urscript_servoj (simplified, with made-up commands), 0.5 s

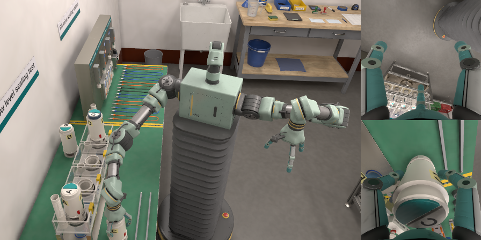R joints 64 23 -69 51 96 -99 -5, 621 -238 108, 0 0 -100, 49 87 0, 81, tips 0 -48 147, 42 24 147, -42 24 147. L joints 151 75 -114 118 -121 150 -121, 304 401 526, 0 0 -100, -26 -97 0, 142, tips 0 82 147, 71 -41 147, -71 -41 147. Torso joints 491. Base. Camera 1346 277 1447, -74 -24 -63, -34 94 5
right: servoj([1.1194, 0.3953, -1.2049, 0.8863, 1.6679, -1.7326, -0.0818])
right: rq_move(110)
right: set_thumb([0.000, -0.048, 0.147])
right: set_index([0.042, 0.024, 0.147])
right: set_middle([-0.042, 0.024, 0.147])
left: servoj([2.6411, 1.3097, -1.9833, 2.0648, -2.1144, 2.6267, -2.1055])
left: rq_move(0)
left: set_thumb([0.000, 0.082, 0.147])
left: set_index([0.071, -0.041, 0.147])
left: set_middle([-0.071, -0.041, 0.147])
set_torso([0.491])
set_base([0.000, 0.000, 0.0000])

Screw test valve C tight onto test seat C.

right: servoj([1.1195, 0.3966, -1.2052, 0.8894, 1.6685, -1.7334, -0.0795])
right: rq_move(150)
right: set_thumb([0.000, 0.005, 0.122])
right: set_index([-0.017, -0.010, 0.105])
right: set_middle([0.017, -0.010, 0.105])
left: servoj([2.6424, 1.3105, -1.9839, 2.0655, -2.1151, 2.6278, -2.1063])
set_base([0.000, 0.000, 0.0006])
